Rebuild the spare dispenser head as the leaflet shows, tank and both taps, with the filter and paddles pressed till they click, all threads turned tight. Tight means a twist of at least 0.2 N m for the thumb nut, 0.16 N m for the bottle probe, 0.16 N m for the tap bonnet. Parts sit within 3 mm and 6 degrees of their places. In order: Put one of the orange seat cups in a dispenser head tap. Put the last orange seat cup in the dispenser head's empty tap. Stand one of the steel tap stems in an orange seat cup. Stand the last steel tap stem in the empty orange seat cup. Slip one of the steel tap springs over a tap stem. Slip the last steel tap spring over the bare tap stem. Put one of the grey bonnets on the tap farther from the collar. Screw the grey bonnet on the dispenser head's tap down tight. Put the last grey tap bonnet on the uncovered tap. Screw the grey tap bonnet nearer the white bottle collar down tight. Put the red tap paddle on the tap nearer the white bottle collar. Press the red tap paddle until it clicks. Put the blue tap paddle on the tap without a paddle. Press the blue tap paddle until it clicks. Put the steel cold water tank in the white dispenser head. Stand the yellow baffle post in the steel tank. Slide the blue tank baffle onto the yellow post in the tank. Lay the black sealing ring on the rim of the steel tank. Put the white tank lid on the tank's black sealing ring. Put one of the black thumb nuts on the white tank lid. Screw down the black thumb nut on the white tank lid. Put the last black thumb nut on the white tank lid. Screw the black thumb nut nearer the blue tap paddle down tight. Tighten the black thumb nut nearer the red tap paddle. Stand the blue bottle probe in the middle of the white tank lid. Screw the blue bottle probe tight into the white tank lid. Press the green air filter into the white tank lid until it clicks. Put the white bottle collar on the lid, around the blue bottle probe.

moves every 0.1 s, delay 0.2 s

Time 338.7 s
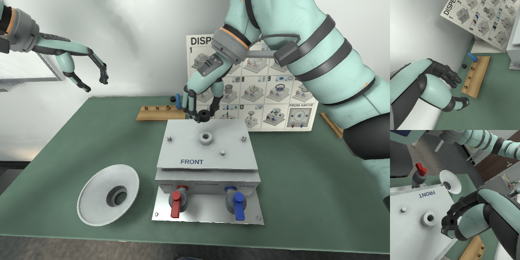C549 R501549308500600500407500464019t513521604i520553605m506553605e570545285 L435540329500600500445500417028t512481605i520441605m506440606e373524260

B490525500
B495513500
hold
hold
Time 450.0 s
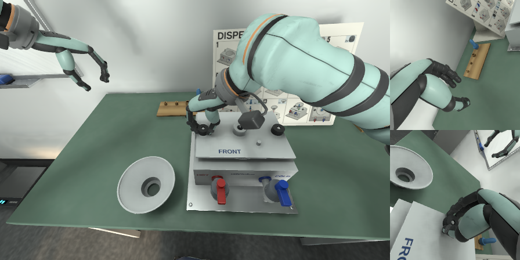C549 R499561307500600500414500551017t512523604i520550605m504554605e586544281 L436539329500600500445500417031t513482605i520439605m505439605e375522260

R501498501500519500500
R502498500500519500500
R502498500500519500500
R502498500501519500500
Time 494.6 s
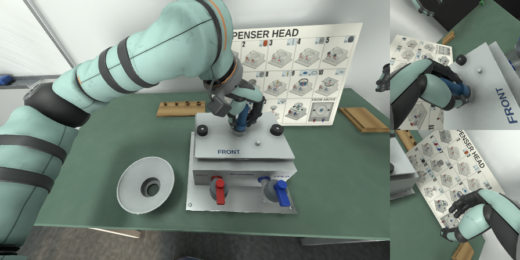C549 R589539306500600500472500596031t512518604i520561605m505561605e626520222 L521557307499600500401499486020t514477604i520444605m505444604e432542304

L500499500500550499500t499489497i500505499m500504499
L500499499500533500500t499496500i500502500m500501500
L500499499500509500500t499501500i499500500m500499500
L500499499500480500500t499501500i499499500
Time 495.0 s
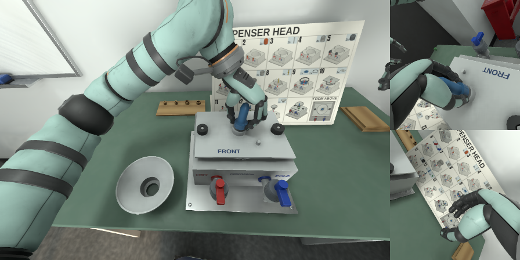C549 R589539306500600500472500596031t512518604i520561605m505561605e626520221 L521556307500600500420500560021t514478605i521444605m505444605e442545304

L499499499500457500500t499501500i500498500m500498500
L499499499500448500500t500501500i500497500m500497500e473495499
L499498498500446500500t501505499i500495499m500495500
L499498498500446500500t500504499
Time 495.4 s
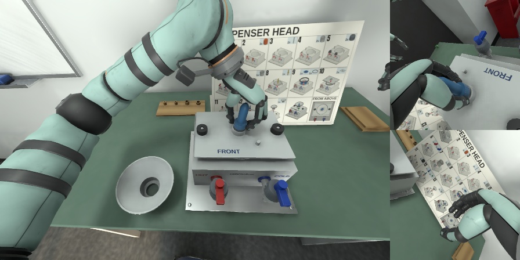C549 R589539306500600500472500596031t512518604i520561605m505561605e626520221 L521556307499600500402499521025t513480605i520442606m505442605e434543304

L499498499501447499500i500497500e496468496
L499498499501446499500t499501500
L499498499500446499500m500499501
L500498498500446500500
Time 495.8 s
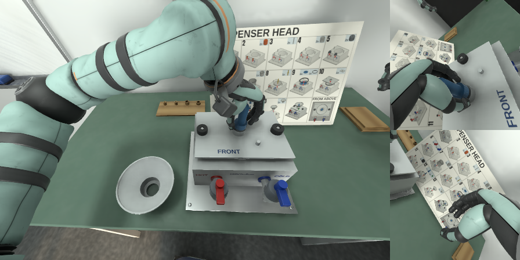C549 R589539306500600500472500596031t512518604i520561605m505561605e626520221 L521557307499600500418499443034t513484604i520438605m505438605e432528302

L500498499500446500500t500497500i500503500m500502500
L499498499500446500500t500495500i500505500m500505500
L498497499501450501500i500505500
L499497499501469501500t500496500i500505500m500505500
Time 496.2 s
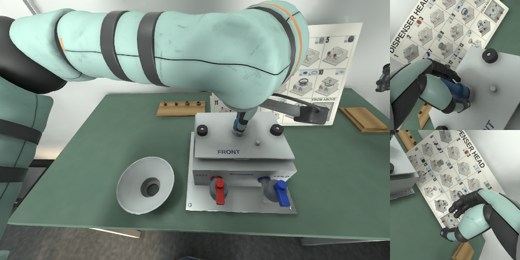C549 R589539306500600500472500596031t512518604i520561605m505561605e626520222 L522557307501600499486499401032t513483604i520439605m505438605e446506294

L499498498500494500500t500501500i500505500m500505500e508501499
L498499499499522500500i500505500m500505500
L498499499500544500500t500499500i500501500m500501500
L499499498500552500500t500493499i499502499m500502499
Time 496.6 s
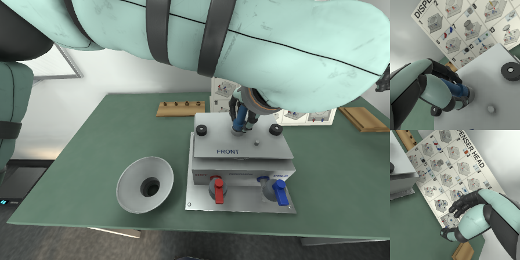C549 R589539306500600500472500596031t512518604i520561605m505561605e625520222 L521557307500600500516500401024t513480604i520444606m505443606e448503293

L499498498500553500500t501488498i499504499m500504498
L499498499500554500500t501486497i499507498m500506497e469559517
L499499499500555499500t500488497
L499499500500554499500t500487496i499508497m500508497
